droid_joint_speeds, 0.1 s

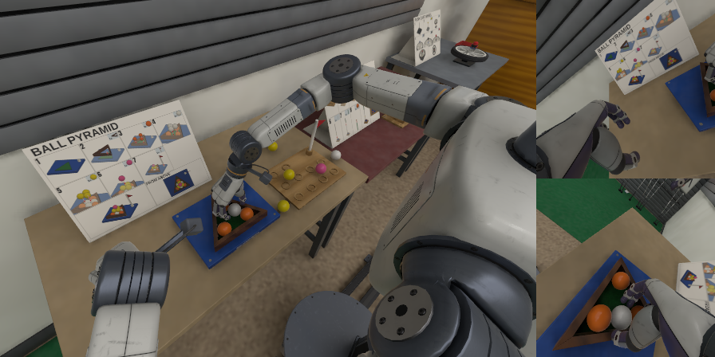R joints 85 15 -113 83 94 -41 -12, 518 35 47, -4 -20 -98, 19 96 -21, 49, tips 15 14 125, 24 78 126, 6 78 126, -10 42 59, -22 40 54. L joints 26 80 -30 128 54 -66 47, 470 340 193, 0 0 -100, -100 0 0, 50, tips 15 -14 124, 23 -79 125, 6 -79 125, -10 -40 66, -21 -39 60. Torso joints 721. Base. Camera 189 355 691, 37 -56 -74, -80 -60 6

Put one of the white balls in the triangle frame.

[0.08, 0.03, 0.04, 0.08, 0.02, -0.07, 0.04, 0.50, 0.000, 0.000, 0.000, 0.000, 0.000, 0.000, 0.000, 0.000, 0.000, 0.000, 0.000, 0.000, -0.010, 0.009, -0.001, 0.00, 0.01, 0.00, 0.00, 0.00, 0.01, 0.00, 0.48, 0.000, 0.000, 0.000, 0.000, 0.000, 0.000, 0.000, 0.000, 0.000, 0.000, 0.000, 0.000, 0.000, 0.000, 0.000, 0.000, 0.000, 0.000, 0.00]
